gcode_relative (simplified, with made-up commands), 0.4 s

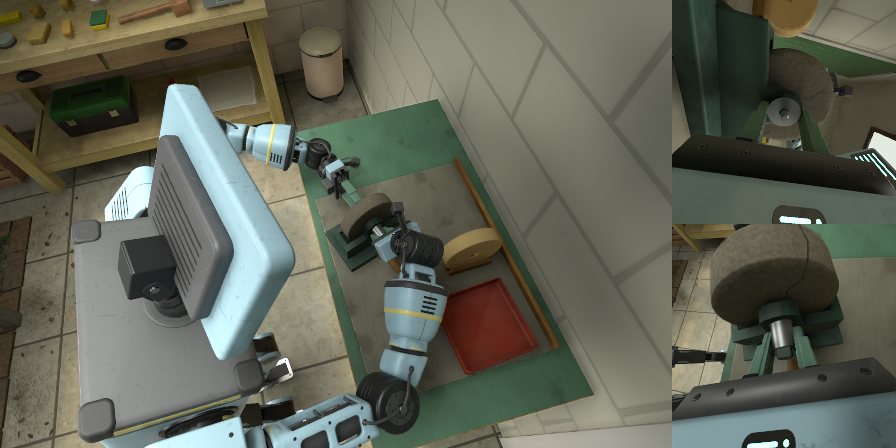R 509 141 975, -14 65 -74, 98 22 0, 27. L 484 248 979, 22 -98 0, 0 0 100, 43. Base. Camera 289 -301 1922, 11 47 -87, 94 -33 -6

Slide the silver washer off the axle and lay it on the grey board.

T1 G91 G1 X0.0 Y0.0 Z0.0 A0.0 B0.0 C0.0 S0.3
T2 G91 G1 X-3.4 Y11.2 Z-0.3 A0.0 B0.0 C0.0 S38.6
